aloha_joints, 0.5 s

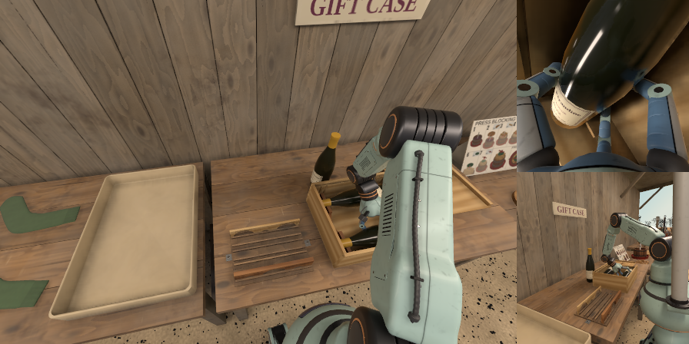R joints 28 55 96 -37 61 -8, 285 -324 842, -64 -28 -71, 74 3 -67, 74, tips 0 -67 146, 26 21 145, -26 21 145. Torso joints 313. Base. Camera 46 195 1563, 65 -12 -75, -18 -98 0
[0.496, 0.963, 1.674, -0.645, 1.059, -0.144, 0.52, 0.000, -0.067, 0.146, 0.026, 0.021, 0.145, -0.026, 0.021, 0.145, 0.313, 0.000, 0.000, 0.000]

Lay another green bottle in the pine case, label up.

[0.528, 0.967, 1.640, -0.552, 1.071, -0.264, 0.55, 0.000, -0.069, 0.145, 0.029, 0.023, 0.146, -0.029, 0.022, 0.146, 0.313, 0.000, 0.000, 0.000]
